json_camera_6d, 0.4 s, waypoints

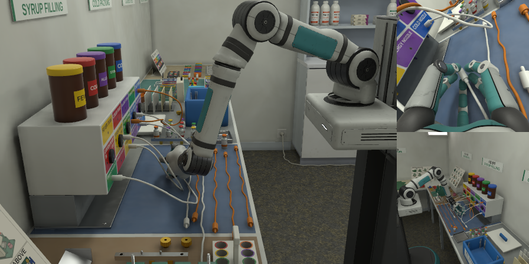R -84 101 1339, -33 7 94, 15 99 -2, 24, tips 0 -19 147, 18 -6 146, 12 16 147, -12 17 146, -19 -6 147. Base. Camera 1375, -2 -94 -33
{"arm": {"position": [-0.084, 0.101, 1.339], "rotation": [0.932, -0.136, 0.335, 0.153, 0.988, -0.025], "gripper": 0.024, "thumb": [0.000, -0.019, 0.147], "index": [0.018, -0.006, 0.146], "middle": [0.012, 0.016, 0.147], "ring": [-0.012, 0.017, 0.146], "little": [-0.019, -0.006, 0.147]}, "base": [0.000, 0.000, 0.000]}

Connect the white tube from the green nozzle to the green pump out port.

{"arm": {"position": [-0.084, 0.101, 1.339], "rotation": [0.932, -0.137, 0.335, 0.155, 0.988, -0.026], "gripper": 0.010, "thumb": [0.000, -0.012, 0.147], "index": [0.011, -0.004, 0.147], "middle": [0.008, 0.010, 0.147], "ring": [-0.008, 0.012, 0.147], "little": [-0.010, -0.003, 0.147]}, "base": [0.000, 0.000, 0.000]}
